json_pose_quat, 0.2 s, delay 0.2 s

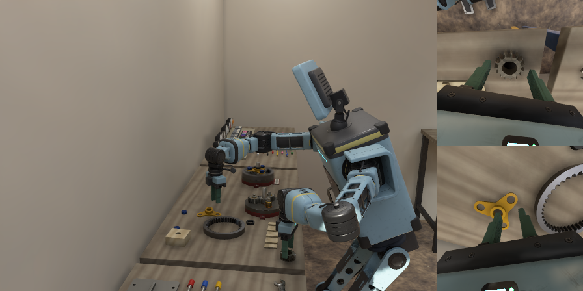R 599 -131 81, 0 0 -100, -50 86 0, 32. L 319 258 37, 0 0 -100, 39 92 -1, 71. Base. Camera 536 1719 831, 3 -97 -26, -100 -2 -1
{"right": {"position": [0.599, -0.131, 0.081], "rotation": [0.002, 0.260, -0.966, 0.001], "gripper": 0.032}, "left": {"position": [0.319, 0.258, 0.037], "rotation": [0.002, -0.198, -0.980, 0.003], "gripper": 0.071}, "base": [0.000, 0.000, 0.000]}

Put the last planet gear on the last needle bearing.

{"left": {"position": [0.320, 0.258, 0.019], "rotation": [0.002, -0.197, -0.980, 0.003]}}
